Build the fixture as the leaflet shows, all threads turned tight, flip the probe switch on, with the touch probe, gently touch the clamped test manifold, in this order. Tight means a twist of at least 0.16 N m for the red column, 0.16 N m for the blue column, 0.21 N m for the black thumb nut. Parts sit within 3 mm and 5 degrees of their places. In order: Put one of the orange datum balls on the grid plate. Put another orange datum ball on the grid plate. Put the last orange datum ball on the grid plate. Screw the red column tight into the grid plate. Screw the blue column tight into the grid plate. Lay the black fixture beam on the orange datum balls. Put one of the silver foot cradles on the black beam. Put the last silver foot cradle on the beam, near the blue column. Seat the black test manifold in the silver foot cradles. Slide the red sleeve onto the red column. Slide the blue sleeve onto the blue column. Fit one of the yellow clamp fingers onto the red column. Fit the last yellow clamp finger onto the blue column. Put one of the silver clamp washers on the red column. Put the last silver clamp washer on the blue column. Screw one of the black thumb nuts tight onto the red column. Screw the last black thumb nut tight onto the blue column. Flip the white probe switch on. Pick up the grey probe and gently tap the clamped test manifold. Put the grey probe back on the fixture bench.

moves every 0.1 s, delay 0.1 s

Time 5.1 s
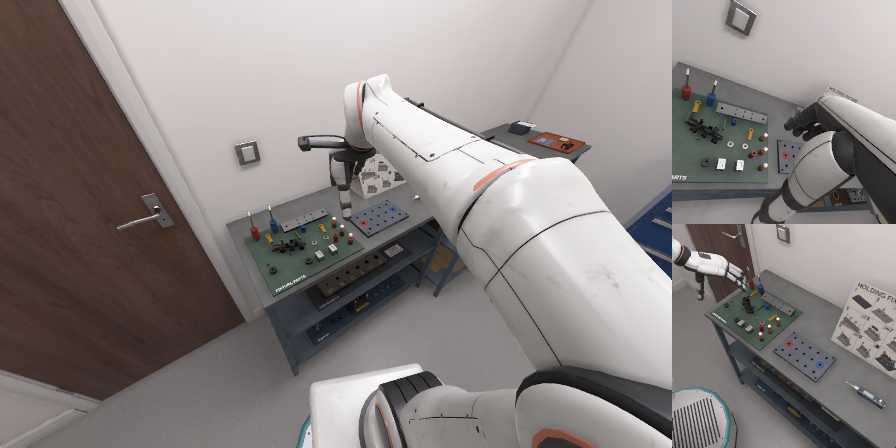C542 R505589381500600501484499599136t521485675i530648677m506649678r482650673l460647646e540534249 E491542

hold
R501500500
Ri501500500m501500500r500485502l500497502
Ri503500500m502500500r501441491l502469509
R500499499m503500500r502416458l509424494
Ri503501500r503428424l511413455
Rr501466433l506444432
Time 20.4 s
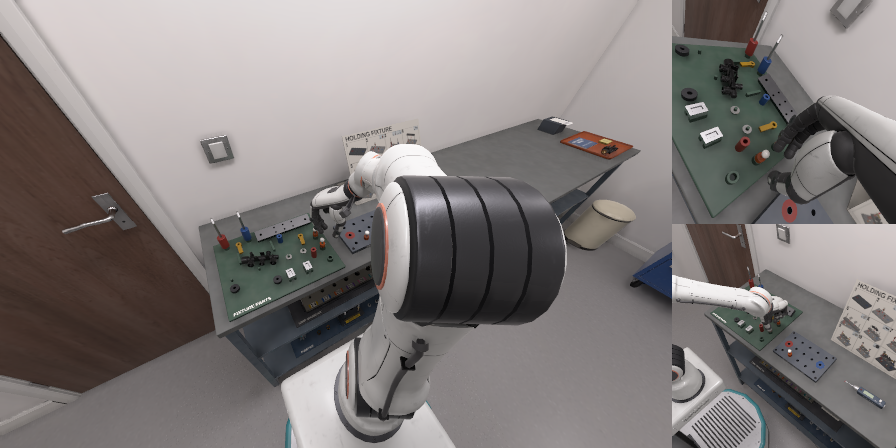C545 R493638384502600500414501552031t521540677i534592678m509592678r486557594l470556584e522531277 E472545

R492509497
hold
R500500500500499501500
hold
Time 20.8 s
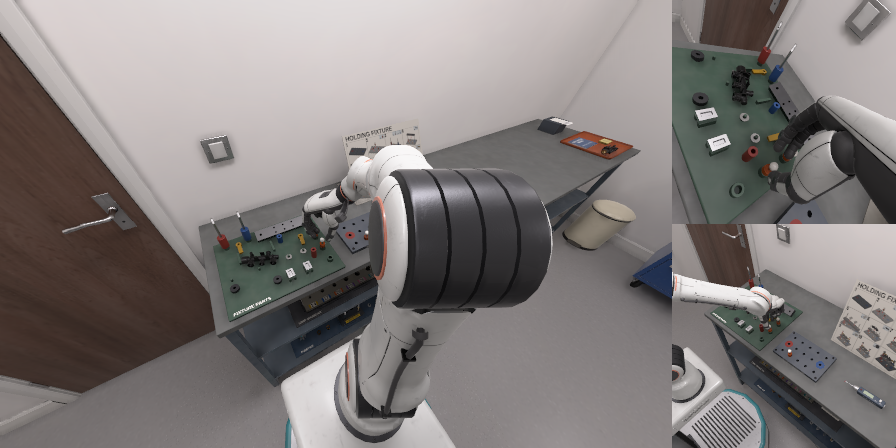C545 R489641383500600500411500546031t521540677i534592678m509592678r486557594l469556584e522531279 E472545

hold
R501503499500497500500
R501508499500492500500
R500513500499490500500
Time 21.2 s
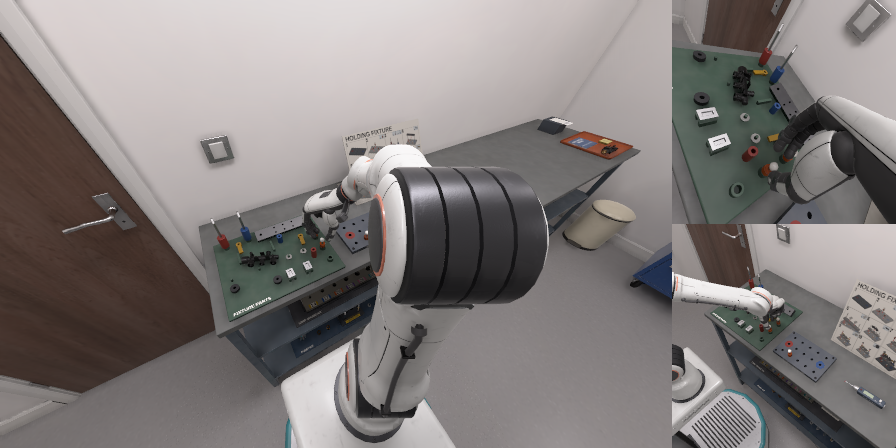C545 R489641383500600501410500544031t521540677i534592678m509592678r486557594l469556584e522531281 E472545

R501517500499491500500
R501519500500495500500
R501517500
R500510499
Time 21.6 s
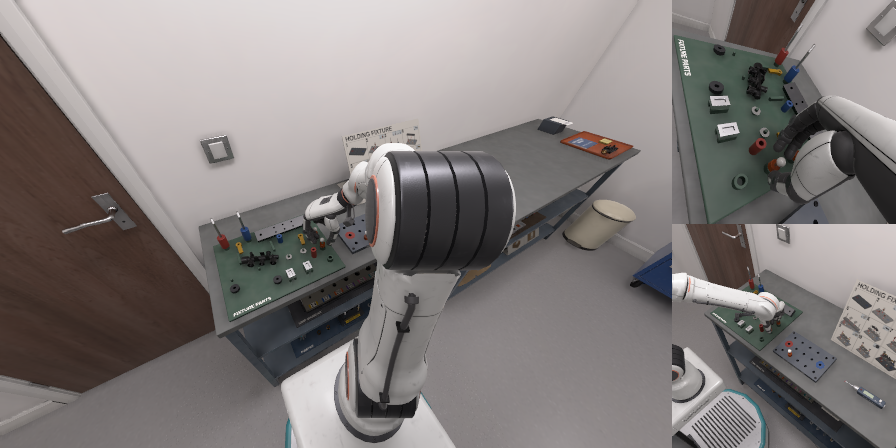C545 R489650383500600500405500532031t521540677i534592678m509592678r486557594l469556584e522532290 E472545

R500503499
hold
Rt500503500i500497500m500498500
Rt500505500i500495500m500496500
Rt500505500i500495500m500496500
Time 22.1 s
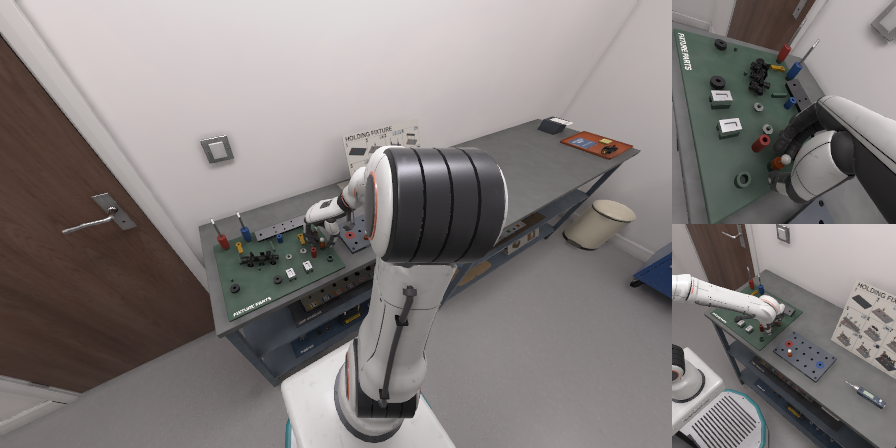C545 R489651383500600500405500532028t521542677i534591678m509591678r486557594l469556584e522533290 E472545

Rt500505500i500495500m500496500
Rt500504500i500495500m500496500
Rt500504500i500495500m500496500
Rt500505500i500495500m500496500
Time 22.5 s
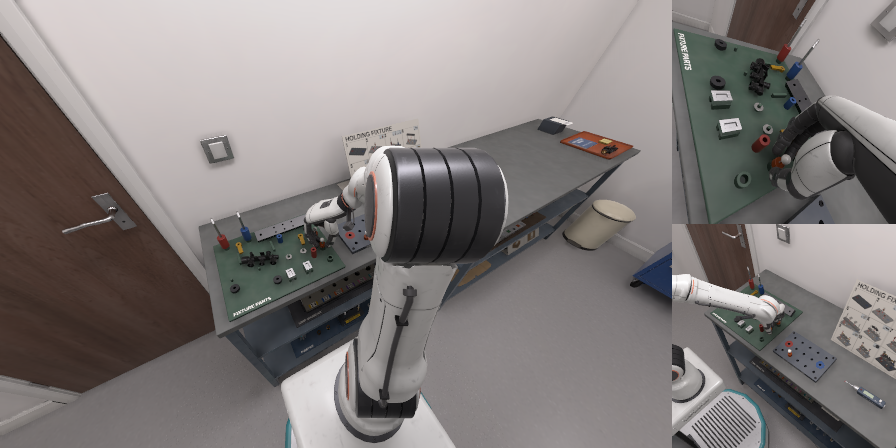C545 R489651383500600500405500532018t522547677i534585678m509587678r486557594l469556584e522533290 E472545

Rt500499500i500495500m500496500
Ri500494500m500496501
Ri500500499m500495500
Rm500495500
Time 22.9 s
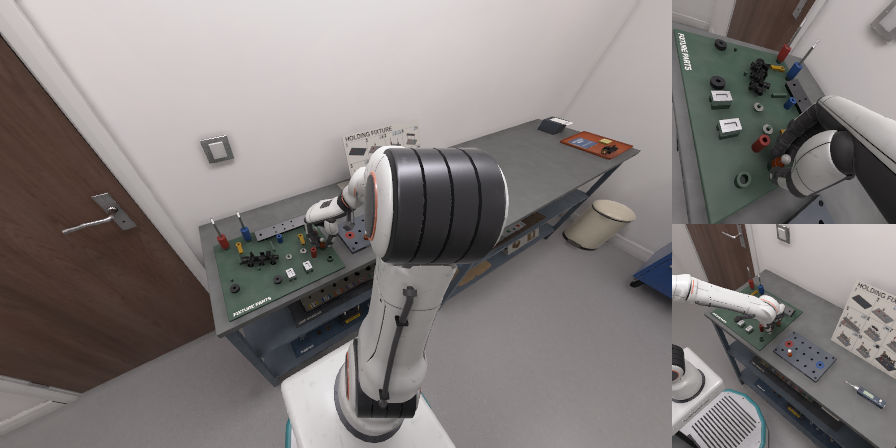C545 R489651383500600500405500532013t521546677i534580679m509582678r486557594l469556584e522533290 E472545

Rt500506499i499496499m500499499
Rt501511497i499493499m500497498r500500496l501500497
Rt501510498m500498498l501501496
Rt501510497m500496498r500500496
